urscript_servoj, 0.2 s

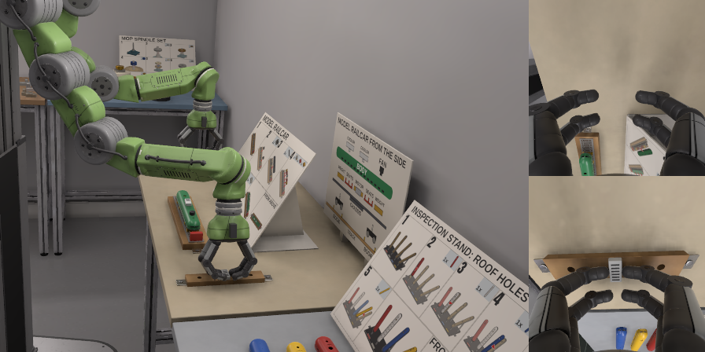R joints 12 26 -2 70 134 104 120, 571 -362 15, 7 -25 -97, 96 26 0, 15, tips 18 -17 130, 18 14 131, -18 13 131, -18 -13 131. L joints 14 -28 70 61 134 129 -45, 438 289 98, 1 0 -100, 96 27 1, 45, tips 18 31 131, 18 -31 130, -18 -31 131, -18 30 130. Torso joints 831. Base. Camera 589 -1543 681, 3 94 -33, 100 0 9
servoj([0.2106, 0.4589, -0.0425, 1.2142, 2.3357, 1.8197, 2.0950]) # right
rq_move(224) # right
set_thumb([0.018, -0.017, 0.130]) # right
set_index([0.018, 0.014, 0.131]) # right
set_middle([-0.018, 0.013, 0.131]) # right
set_ring([-0.018, -0.013, 0.131]) # right
servoj([0.2527, -0.4868, 1.2140, 1.0708, 2.3390, 2.2431, -0.7859]) # left
rq_move(163) # left
set_thumb([0.018, 0.031, 0.131]) # left
set_index([0.018, -0.031, 0.130]) # left
set_middle([-0.018, -0.031, 0.131]) # left
set_ring([-0.018, 0.030, 0.130]) # left
set_torso([0.831])
set_base([0.000, 0.000, 0.0000])

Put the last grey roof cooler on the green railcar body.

servoj([0.2102, 0.4586, -0.0433, 1.2136, 2.3354, 1.8171, 2.0969]) # right
rq_move(255) # right
set_thumb([0.018, -0.011, 0.127]) # right
set_index([0.018, 0.004, 0.125]) # right
set_middle([-0.018, 0.005, 0.125]) # right
set_ring([-0.018, -0.005, 0.125]) # right
set_thumb([0.019, 0.031, 0.131]) # left
set_index([0.018, -0.030, 0.130]) # left
set_middle([-0.018, -0.030, 0.131]) # left
set_ring([-0.018, 0.031, 0.130]) # left
set_base([0.000, 0.000, -0.0001])
